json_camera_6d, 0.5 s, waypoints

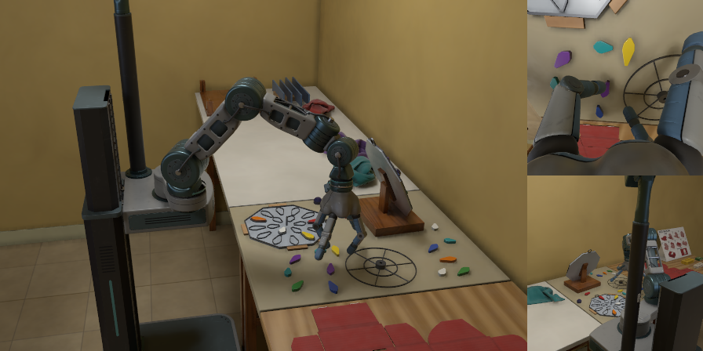R 203 190 1545, -1 96 27, 86 14 -50, 49, tips 0 -34 158, 124 0 138, 0 34 158, -124 0 138. Base. Camera 884, 0 -91 -42
{"arm": {"position": [0.203, 0.190, 1.545], "rotation": [0.516, -0.225, 0.826, 0.856, 0.145, -0.496], "gripper": 0.049, "thumb": [0.000, -0.034, 0.158], "index": [0.124, 0.000, 0.138], "middle": [0.000, 0.034, 0.158], "ring": [-0.124, 0.000, 0.138]}, "base": [0.000, 0.000, 0.000]}

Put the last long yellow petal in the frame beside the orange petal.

{"arm": {"position": [0.207, 0.175, 1.617], "rotation": [0.955, -0.126, 0.268, 0.296, 0.394, -0.870], "gripper": 0.049, "thumb": [0.000, -0.034, 0.158], "index": [0.124, 0.000, 0.139], "middle": [0.000, 0.034, 0.157], "ring": [-0.124, 0.000, 0.138]}, "base": [0.000, 0.000, 0.000]}
